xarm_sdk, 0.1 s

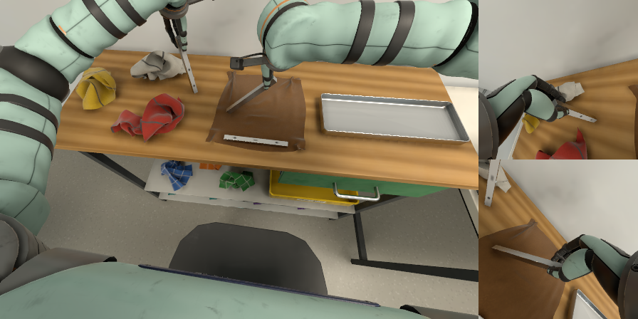R 528 1 972, 0 0 -100, 100 6 0, 8, tips 14 29 104, 18 50 105, 4 51 105. L 597 229 1011, 0 0 -100, -72 -70 0, 8, tips 13 -29 104, 18 -50 105, 3 -50 105. Base. Head 8 55. Camera 147 11 1313, 42 8 -90, 14 -99 -2
right.set_servo_cartesian([528.3, 0.6, 972.2, 179.9, 0.2, 93.4])
right.set_gripper_position(88)
right.move_thumb(13.7, 29.4, 104.0)
right.move_index(17.9, 50.1, 104.7)
right.move_middle(4.2, 50.7, 104.7)
left.set_servo_cartesian([596.6, 228.6, 1011.4, -179.9, 0.2, -45.7])
left.set_gripper_position(85)
left.move_thumb(12.6, -29.5, 104.4)
left.move_index(18.0, -49.8, 105.3)
left.move_middle(3.3, -50.4, 105.2)
base.move(0.0, 0.0, 0.0)
head.move(7.9, 55.0)

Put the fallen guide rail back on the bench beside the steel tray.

right.set_servo_cartesian([528.2, 0.6, 972.7, 179.9, 0.1, 93.4])
right.set_gripper_position(0)
right.move_thumb(15.1, 39.1, 101.0)
right.move_index(17.1, 43.2, 102.1)
right.move_middle(4.2, 48.3, 103.3)
left.set_servo_cartesian([596.2, 229.1, 1015.9, -179.9, 0.2, -45.7])
left.set_gripper_position(0)
left.move_thumb(13.7, -38.6, 101.8)
left.move_index(17.8, -43.7, 103.1)
left.move_middle(3.5, -46.4, 103.7)
base.move(-0.1, 0.1, 0.0)
head.move(8.1, 55.0)
